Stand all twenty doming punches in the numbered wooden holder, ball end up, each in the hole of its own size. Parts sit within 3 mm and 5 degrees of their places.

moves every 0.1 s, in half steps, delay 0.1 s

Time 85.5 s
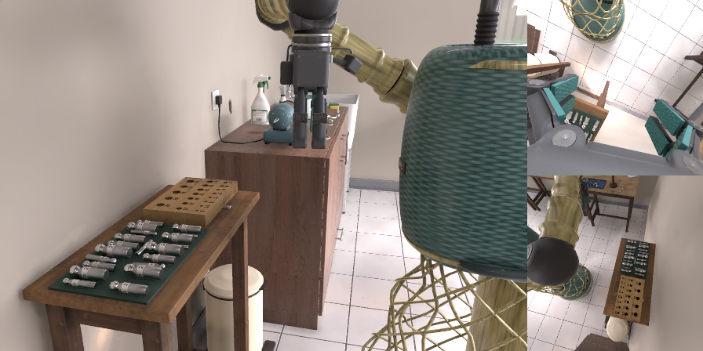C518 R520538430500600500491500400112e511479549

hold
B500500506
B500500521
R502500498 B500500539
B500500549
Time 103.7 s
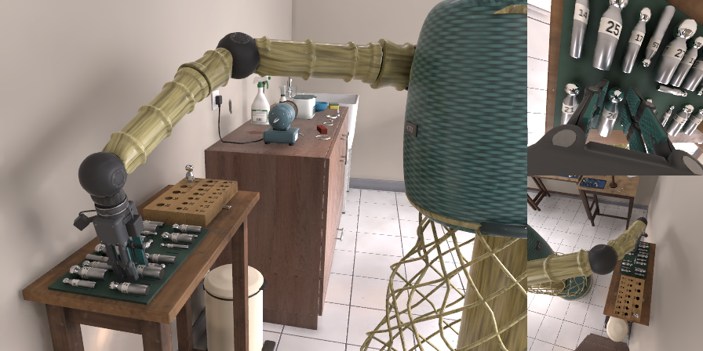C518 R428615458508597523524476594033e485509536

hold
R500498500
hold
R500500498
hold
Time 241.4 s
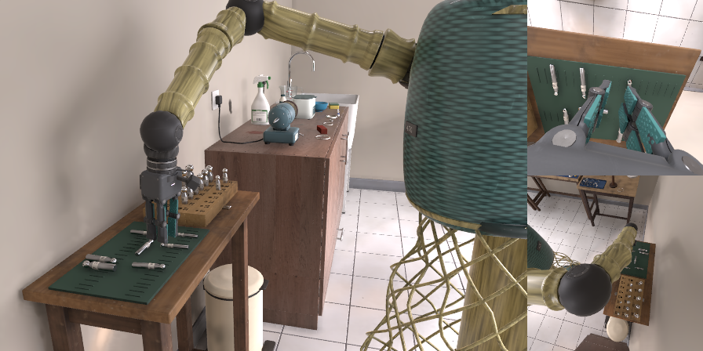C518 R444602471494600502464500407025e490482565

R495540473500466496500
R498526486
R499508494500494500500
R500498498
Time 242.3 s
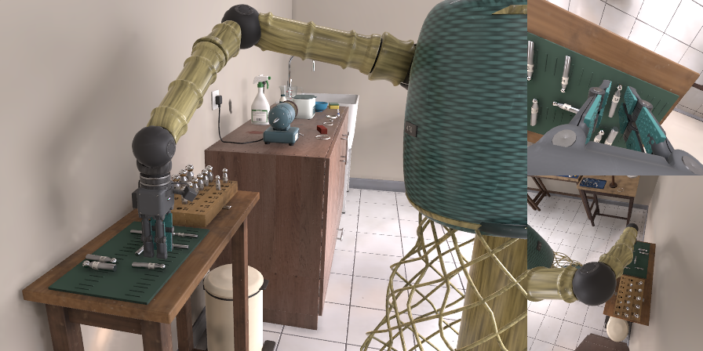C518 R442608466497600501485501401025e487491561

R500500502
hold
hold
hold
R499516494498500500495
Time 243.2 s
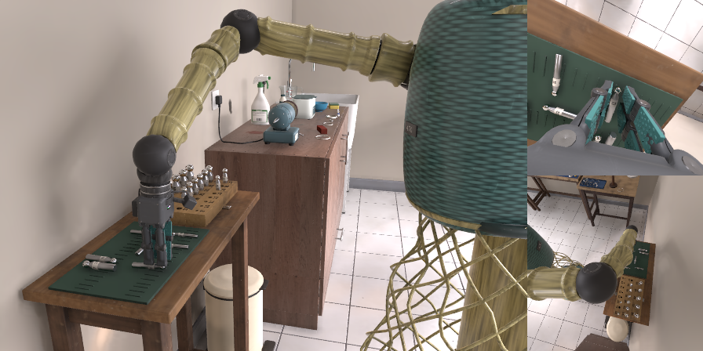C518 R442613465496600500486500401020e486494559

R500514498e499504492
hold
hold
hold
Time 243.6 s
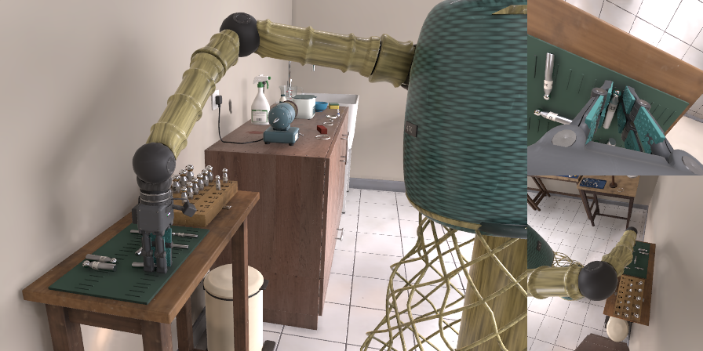C518 R442617465496600500486500401020e486496558

R502500500500500500480
hold
hold
hold
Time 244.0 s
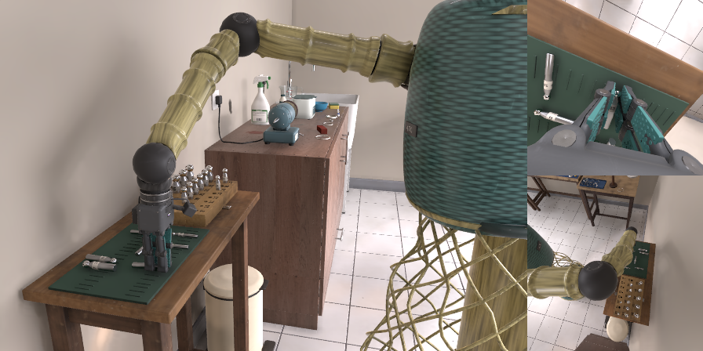C518 R442617465496600500486500401012e486496558

R500488500
R500468500
R504446515500510504500
R512432540501526512500
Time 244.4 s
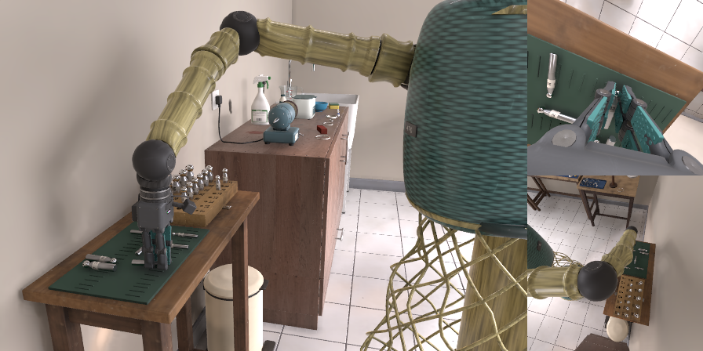C518 R442614465496600500486500401012e486494558

R513436558502540518500
R515458560499550522500
R514476556497556526500
R514482554495556528500
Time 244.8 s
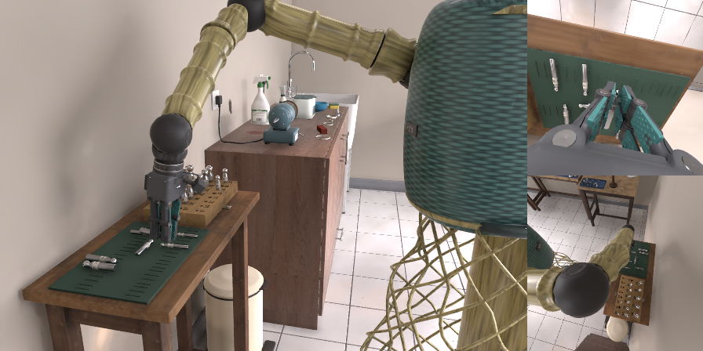C518 R444602476484599503459496409012e491478566

R514482556493556527500
R515484558491556529500
R515488558489554529500
R516490556484552530500e513482528
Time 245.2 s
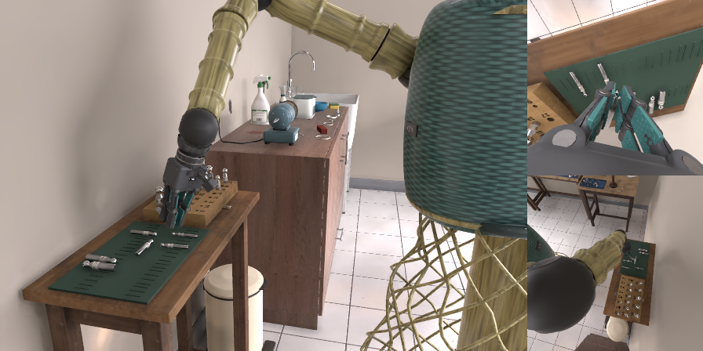C518 R447598488465593508428479434012e497465568

R514490556482552532500
R514492554480550532500
R516492556476550531500
R516494554474546533500
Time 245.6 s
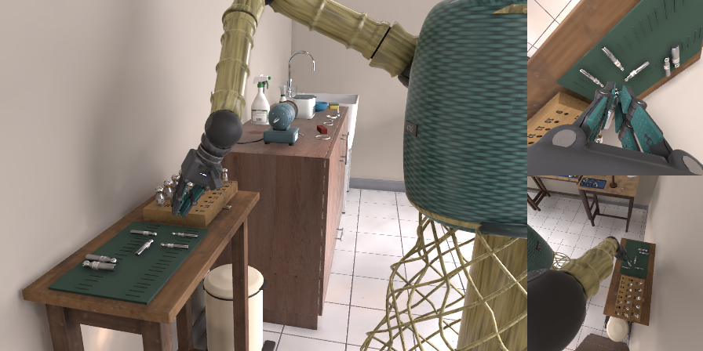C518 R450596500448584513417453469012e499463576

R516494556474546535500
R515494558472544535500e501548563
R514494556470542535500
R516496556468540537500
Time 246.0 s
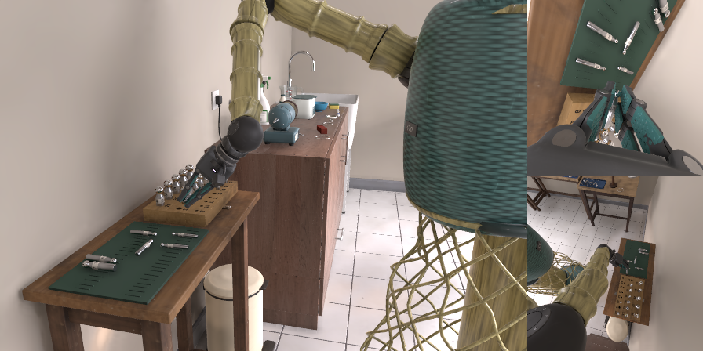C518 R453594513433572516428431508012e500469589

R516496556466538536500
R515496558463536538500
R515496558461534538500
R516496556461530538500
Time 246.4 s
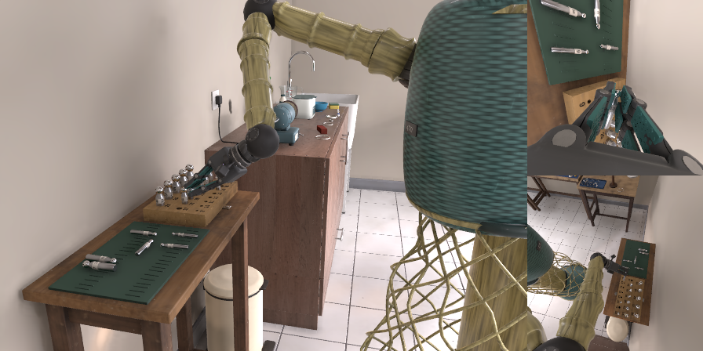C518 R456593525421557520456423546012e502482605

R516498556461528540500
R516498556459526540500
R515498558457524539500
R515498558455520539500
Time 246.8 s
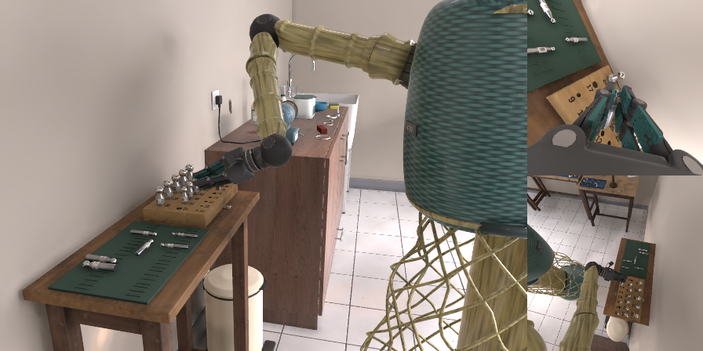C518 R459592538411540523489434575012e506496620

R515500558455518541500
R515502558455516541500
R515504558455512541500
R517506564453510541500
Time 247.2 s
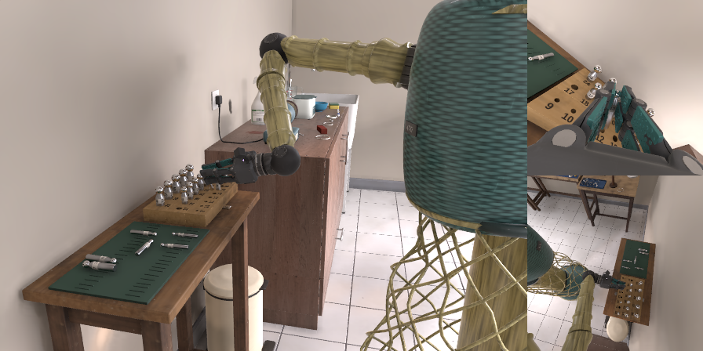C518 R463591550406521525516465592012e515510634

R519514565462506534500
R517526558475504523500
R510526537486502513500
R504514517
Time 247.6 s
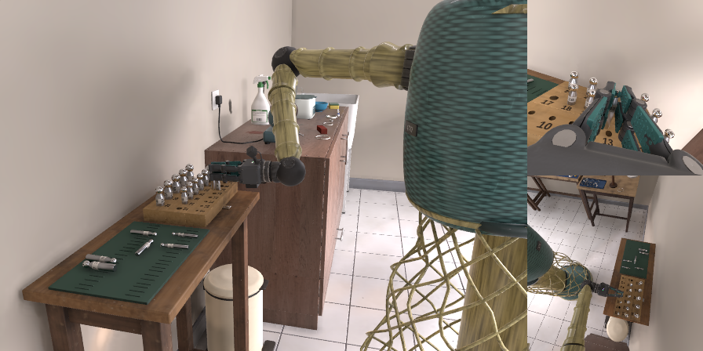C518 R466594564404505526526498597012e525520645

hold
hold
hold
hold
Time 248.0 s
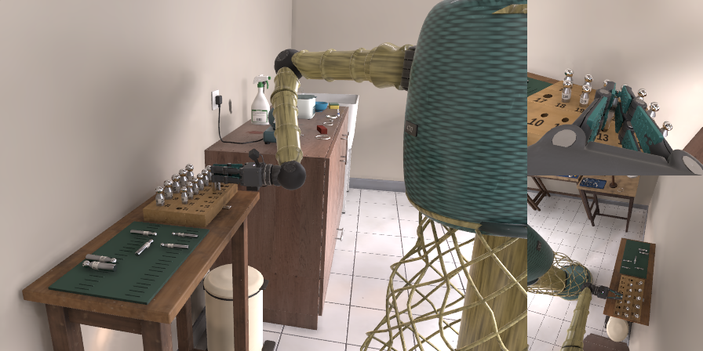C518 R467596566404504526526501596012e527522647

hold
R499498494
hold
hold
hold
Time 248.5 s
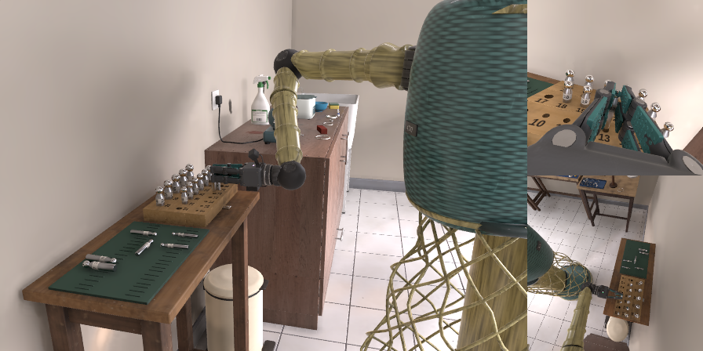C518 R466596565404504526526501596012e526522646

hold
R500508500
R500514500
R502512500
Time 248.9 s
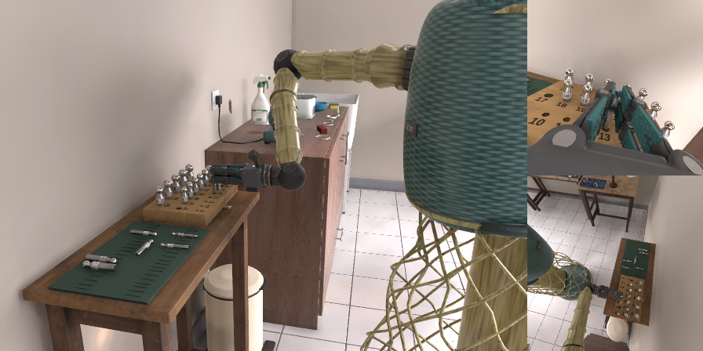C518 R466597566404504526526501596012e526522646

R500506500
R500504500
hold
hold
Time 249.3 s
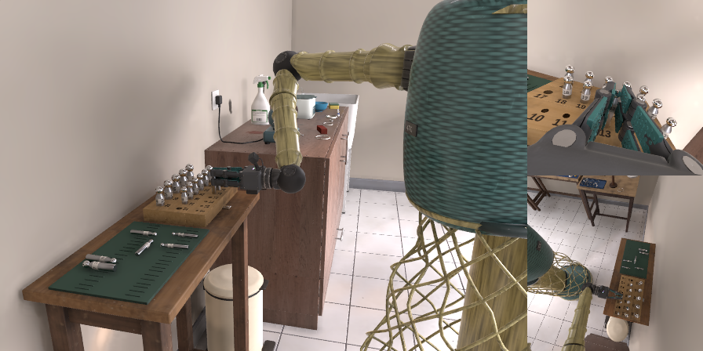C518 R466599566404504526526500596012e526523646

R500498498
hold
R500498500
R502498500500500502500
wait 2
R500498500
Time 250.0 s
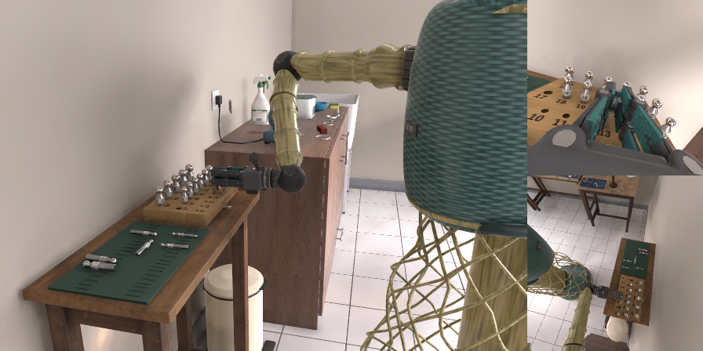C518 R467599566404503526526501596012e526524646

hold
hold
R500514500
R500528500
R500530500
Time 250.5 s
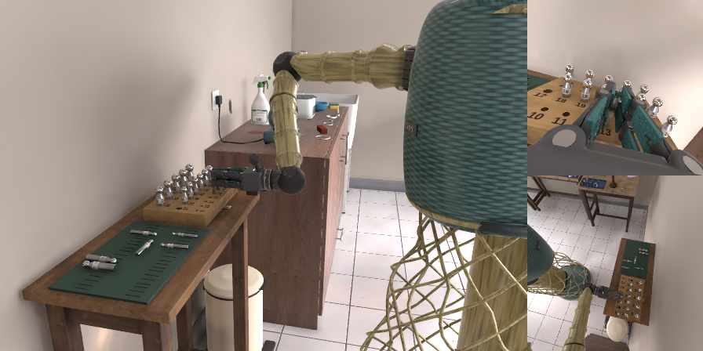C518 R467601566404503526526501596012e526524646

R500526500
R500516500
hold
hold
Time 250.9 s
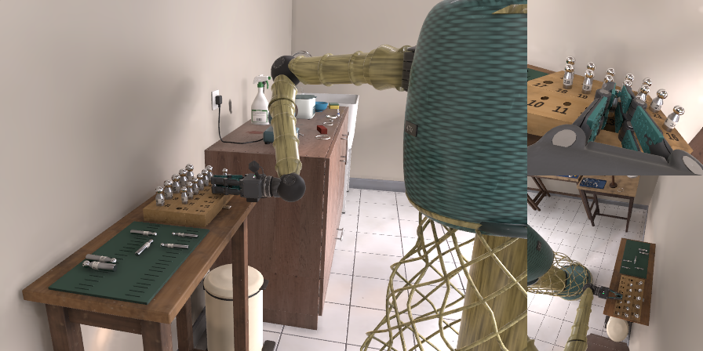C518 R467605566404503526526501596012e524527644

R502500500500500500510
R502500500500500500507
hold
R498498498
R502498496
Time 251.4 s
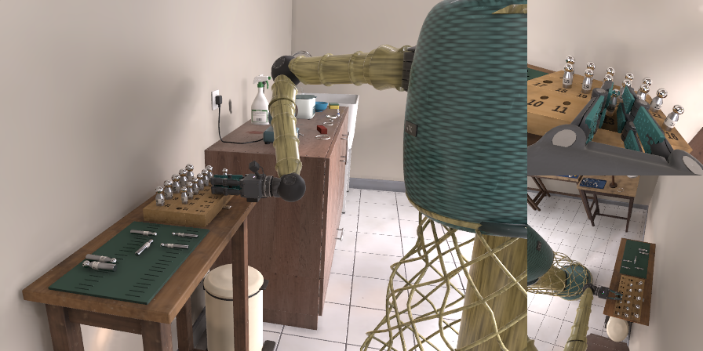C518 R467605566404503526526501596019e524527644

R517490492
R534480488500500498500
R541472475495500491500
R539470462488500483500
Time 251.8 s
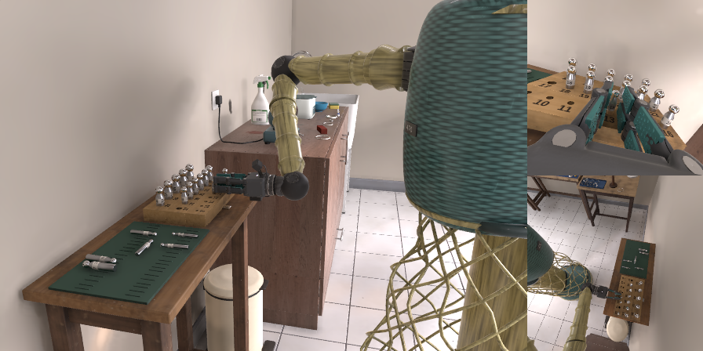C518 R470603565404504526526501597019e524527644

R515480457481500476500
R490494463477502473500
R478502465475504471500
R476502467473504471500
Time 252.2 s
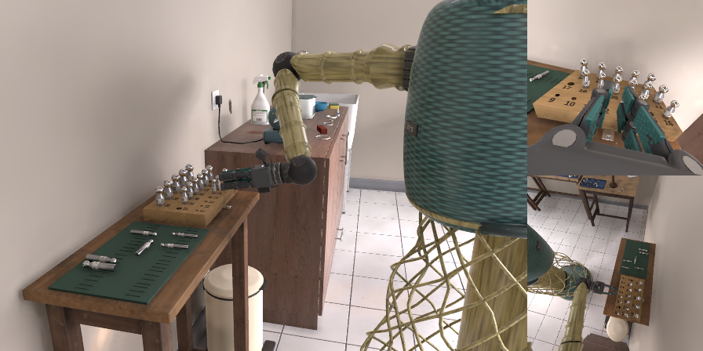C518 R474599557406523525527509596019e525524645

R478500467473504471500
R478500465475506471500
R478502465475508473500
R476502465475508473500
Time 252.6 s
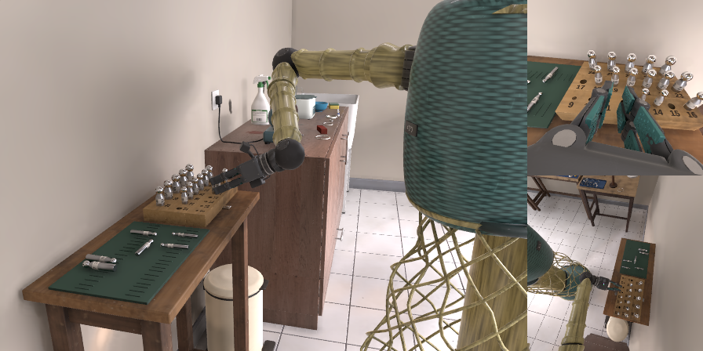C518 R469600550415547522534520592019e525520645

R476502465475510473500
R474500463475512473500
R474502463475512473500
R474502463475514475500
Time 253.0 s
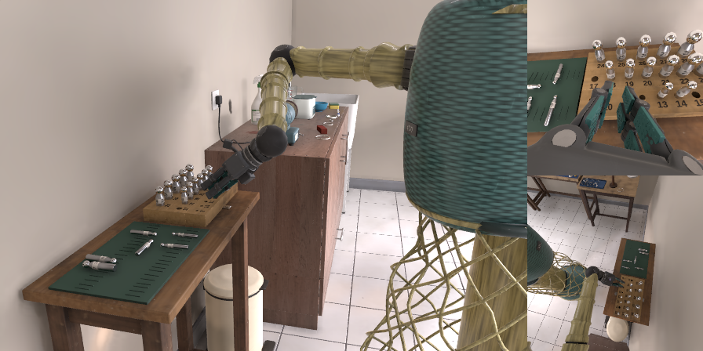C518 R464601542428567517546528584019e522518642

R474502465477518475500
R474502463477518475500
R472502463476520477500
R472502463478522477500
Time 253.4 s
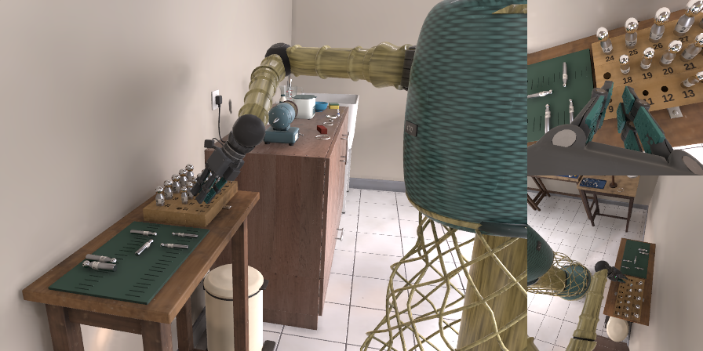C518 R458602534444582512562532572019e518517638

R472500463480522478500
R472500463480524478500
R472502463482526480500
R470502462484528480500
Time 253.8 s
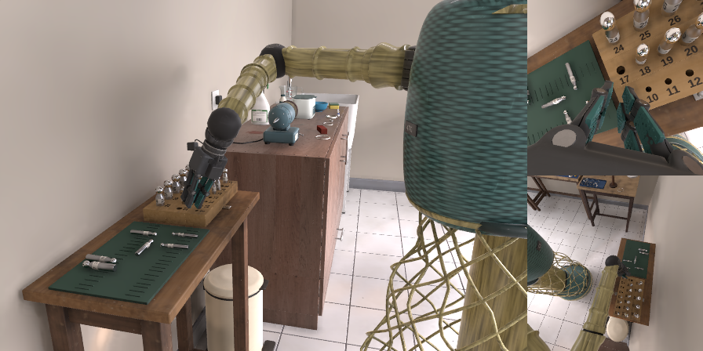C518 R452602526461592507579530554019e512517631

R470502460484528480500
R472504463486528482500
R472502463488530484500
R470502460488532484500
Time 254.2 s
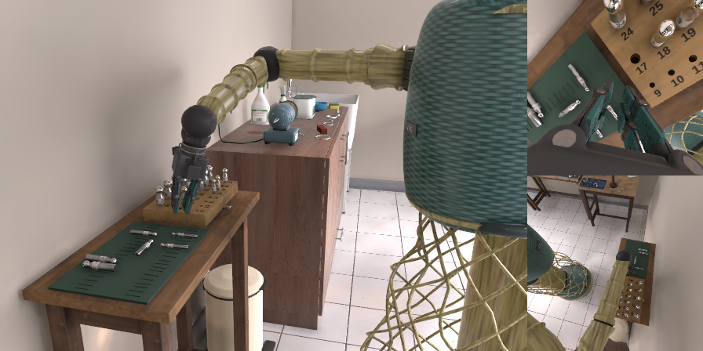C518 R446603518476597503592522533019e506520623

R470504460490534485500
R470506462492534485500
R470504460491534487500
R472504465493534487500
